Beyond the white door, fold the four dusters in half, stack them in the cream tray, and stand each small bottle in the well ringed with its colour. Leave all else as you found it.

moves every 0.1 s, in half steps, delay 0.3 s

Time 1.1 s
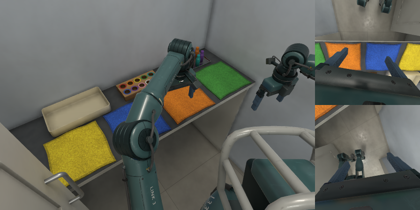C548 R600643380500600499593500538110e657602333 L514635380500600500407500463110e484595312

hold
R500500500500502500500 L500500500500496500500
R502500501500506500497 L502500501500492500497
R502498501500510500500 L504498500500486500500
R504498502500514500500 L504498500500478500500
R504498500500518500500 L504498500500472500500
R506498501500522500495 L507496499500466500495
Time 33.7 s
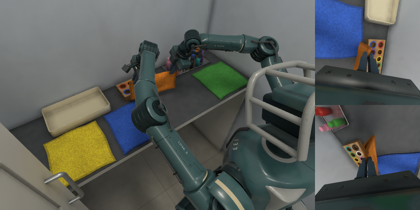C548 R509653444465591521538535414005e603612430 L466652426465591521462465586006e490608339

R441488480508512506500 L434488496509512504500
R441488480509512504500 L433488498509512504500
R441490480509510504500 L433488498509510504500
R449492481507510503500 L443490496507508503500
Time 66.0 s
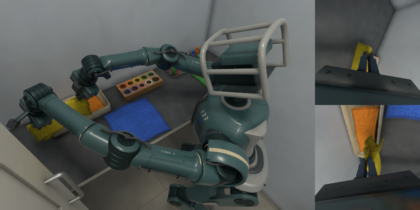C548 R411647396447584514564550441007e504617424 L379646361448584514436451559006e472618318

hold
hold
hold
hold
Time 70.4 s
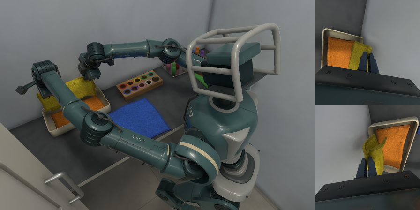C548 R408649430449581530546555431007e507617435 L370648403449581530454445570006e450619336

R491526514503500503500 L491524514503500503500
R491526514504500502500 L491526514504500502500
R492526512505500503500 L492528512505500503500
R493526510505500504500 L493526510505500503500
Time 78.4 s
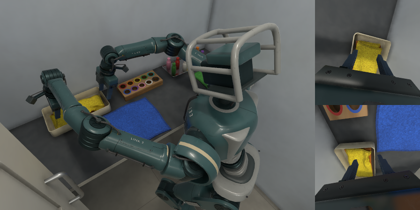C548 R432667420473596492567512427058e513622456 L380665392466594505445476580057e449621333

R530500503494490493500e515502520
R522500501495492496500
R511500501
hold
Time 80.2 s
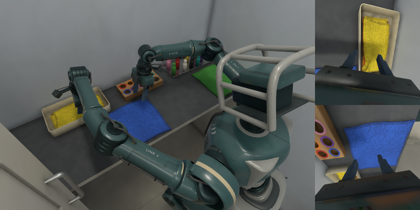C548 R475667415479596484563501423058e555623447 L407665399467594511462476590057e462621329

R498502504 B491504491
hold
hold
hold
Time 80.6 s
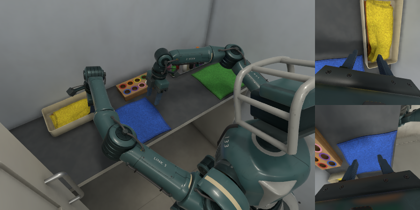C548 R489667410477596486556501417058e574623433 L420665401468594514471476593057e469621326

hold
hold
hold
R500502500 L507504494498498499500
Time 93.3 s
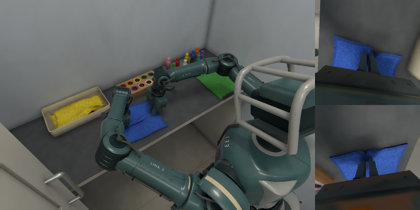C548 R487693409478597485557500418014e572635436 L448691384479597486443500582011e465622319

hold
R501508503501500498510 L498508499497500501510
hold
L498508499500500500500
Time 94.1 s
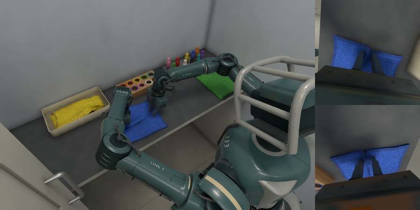C548 R488693410478596485557500418023e572635436 L448691384479597485443500582024e465622319

hold
R500506500498500499510 L499508497498500499509
hold
L498506499500500500500
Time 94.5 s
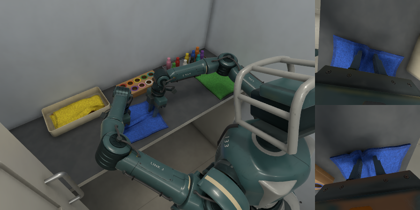C548 R488693410479597486557500418032e572635436 L448691384479597486443500582033e465622319

hold
R500508500500500500509 L498506499500500500510
hold
R499506502
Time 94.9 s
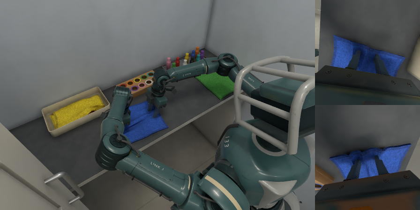C548 R488693409479597485557500418041e572635436 L448691384479597485443500582041e465622319

R499506502501500498500 L498508499
R500506500501500498509 L498508499498500499509
hold
L500506500
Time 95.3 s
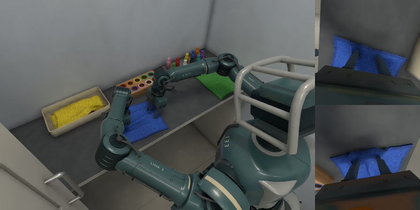C548 R487693409478596485557500418049e572635436 L448691384479597486443500582050e465622319

hold
R500508500
hold
hold
R500500500 L500500500500500500500
R500494500 L500494500
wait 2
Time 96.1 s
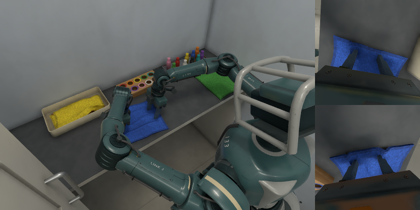C548 R487693409479597485557500418057e572635436 L448691384479597485443500582058e465622319

hold
R500498500 L498498499
R500496500499502502500 L498496499
R499494502 L500496500
R499496502500500500493 L500496500499500502493
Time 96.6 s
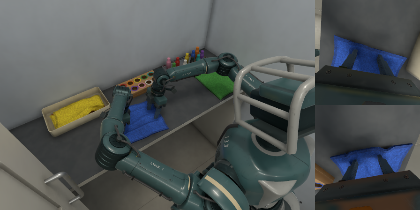C548 R488692409479597485557500418058e572635435 L448691384479597485443500582059e466621319

R500498500500500500500 L499496502
R500498500500500500488 L499498502500500500488
R499500502 L499500502
L499502502
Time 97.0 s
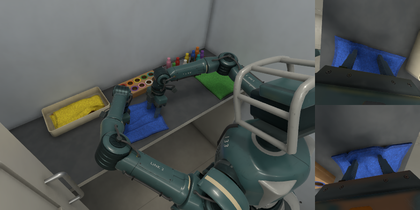C548 R487691410478597485556500417056e572634436 L448690384479597485443500582056e466621319

L499502502
R500504500 L499504502
hold
hold
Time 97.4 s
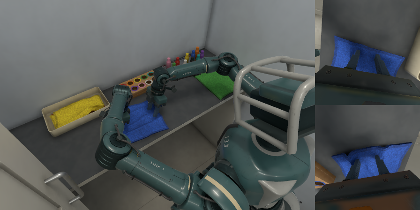C548 R487691410478597485556500417044e572634436 L447689384479597485443500582044e466621319

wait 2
R500502500 L500502500
R500506500 L500506500
R500508500 L500508500
R499508502 L500506500
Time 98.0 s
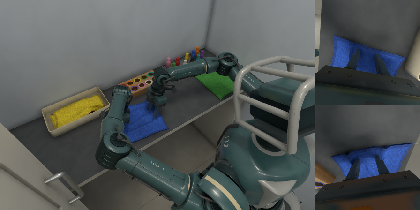C548 R487692410478597485556500417044e572635436 L447690385479597485443500582044e466621320

R499506502 L500506500
R500508500 L500508500
hold
L500506500500500500500
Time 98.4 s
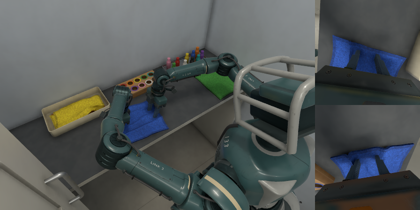C548 R487693410478597485556500417044e572635436 L447691385479597485443500582044e466622320

hold
R500508500 L500508500
hold
R499508502500500500495 L500506500500500500496
hold
R500508500 L500508500
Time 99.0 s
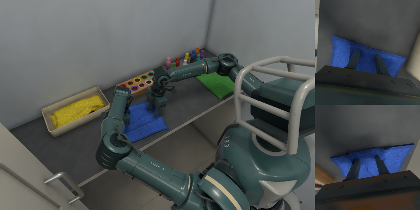C548 R487693410478596485556500417044e572635436 L447691385478596485443500582044e466622320

hold
R500508500501500498495 L500506500499500497494
hold
R499508502498500499494 L498508499500500500495
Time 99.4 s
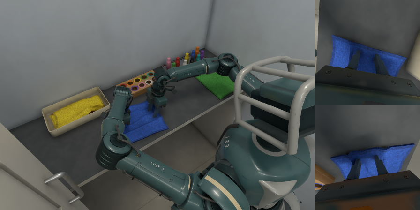C548 R487693410478596485556500417040e572635436 L447691385478596486443499582041e466622320

hold
R499508502500502500494 L498506499500498500494
hold
R500508500501500498495 L500508500498500499495
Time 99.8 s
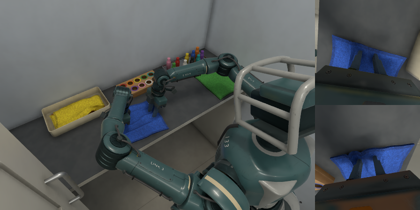C548 R487693410478596485556500417032e572635436 L447691385478596486444499583032e465622320

hold
R500508500501500498494 L500508500500500500494
hold
R500508500500500500494 L499506497499500497495
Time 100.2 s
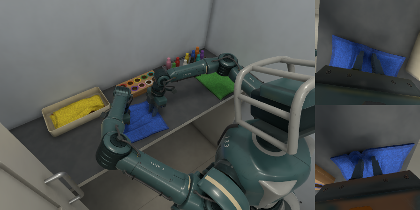C548 R487693410478596485556500417024e572635436 L447691385478596485443499582023e466622320

hold
R499508502498500499493 L498508499500500500493
R499508502499500497493 L498508499500500500493
R500508500501500498500
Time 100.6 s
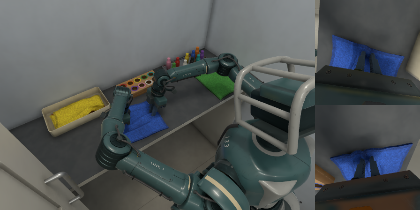C548 R487693410478596485556500417015e572635436 L447691385478597486443500582014e465622320

hold
hold
hold
hold
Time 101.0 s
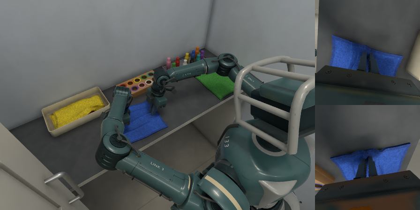C548 R487693410478596485556500417008e572635436 L447691385478597486443499582007e465622319

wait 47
R500500500 L501500498
R500492500 L501492498
R500478500 L500478500
R500464500 L499464502
R500452500 L499452502
R501446503 L499446502498500499500
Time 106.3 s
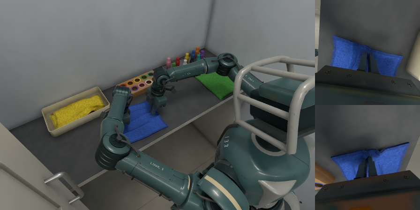C548 R487692410479597485556500417007e572635436 L447690384479597486443500582006e465622319

R499444502 L499442502
R499444502498498499500 L499442502
R499444502 L497444501
R499444502503500499500 L497446503
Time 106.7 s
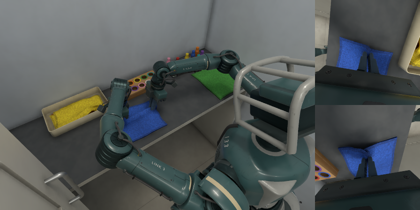C548 R487681410478597485556500417007e572631435 L447679385479597485443500582006e467618319

R496454505510504502500 L494456508507504503500
R490464508515510507500 L490464513514510509500
R485472513516512508500 L481470518517512510500
R479470517518512508500 L476472524518512508500
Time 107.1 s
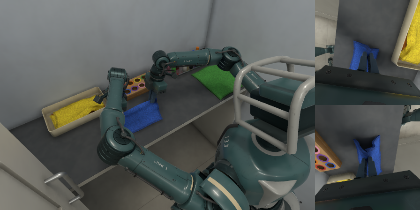C548 R487670411479597486556500417007e572625433 L447669385479597485443501582006e469614319

R473470521520512509500 L469472530518512508500
R469472519520512509500 L464472534518512508500
R468474523517512510500 L460474534518510508500
R466476522516510508500 L459476536518510508500
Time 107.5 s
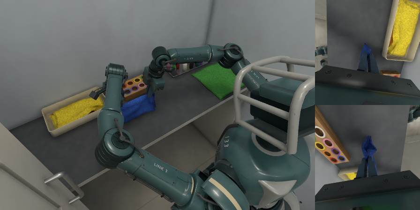C548 R484663413473596499550513414006e571620430 L443662389472596498450487586006e469612315

R465476524515510507500 L458476538516510509500
R466478522515510507500 L457478540514510509500
R465480524515510507500 L457478540515510507500
R465480524515508507500 L456480537515510507500
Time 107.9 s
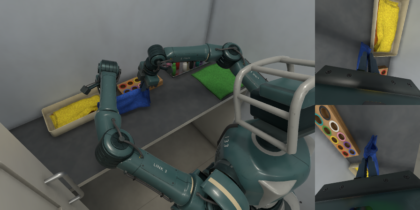C548 R477657418467593514541528413006e567616424 L435656396467594514459473587006e469612316

R466480522515508507500 L456480537515508507500
R466480522514508509500 L458482538514508509500
R469484519513506506500 L463484533512508508500
R475488517509506504500 L470486528511506505500
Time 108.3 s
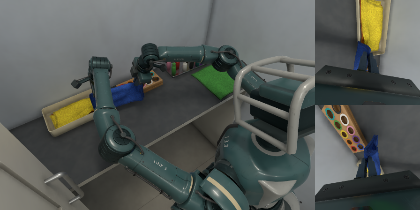C548 R469653423465590526533538414006e562615418 L426651405464590526467462586006e469615320

R482492511507506503500 L477490520507504503500
R487494509505504503500 L484492515505502503500
R493496506 L492496507
hold
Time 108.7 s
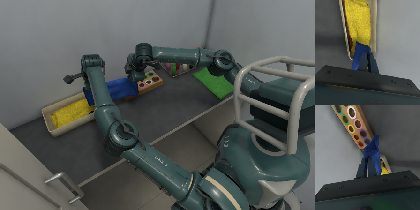C548 R462649427462585537526548416006e557615411 L417647412462585536474452584006e470617326

hold
hold
hold
hold
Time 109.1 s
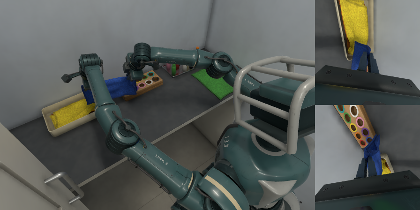C548 R460648428462584539525550417006e555616409 L416647414462584538474451583006e471618329

hold
hold
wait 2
B504499503
B513495512
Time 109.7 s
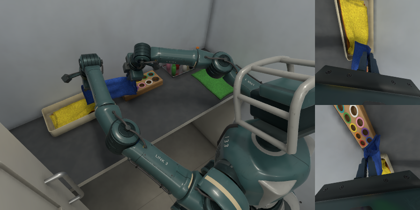C548 R460648428462584539525550417006e555616409 L416647414461584538474451583006e471618329

B527491525
B540487538
B550484546
R497502501500500500495 B555482551
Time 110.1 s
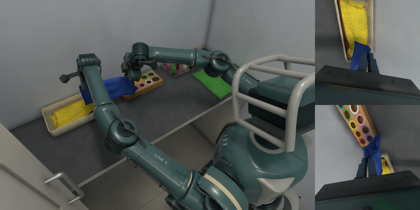C548 R457647429461584538527550418006e553616410 L412646413460584537472451582006e470618329

R500500500 B557481553
B554482552
B548485546
B538488536
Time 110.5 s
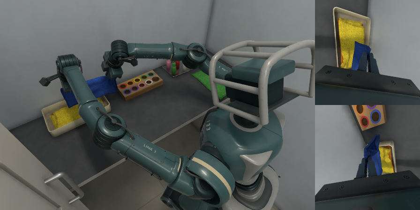C548 R432648430456584532538550422005e532616424 L391647409456584531461451578006e461618333

B526492524
B511496511
hold
hold
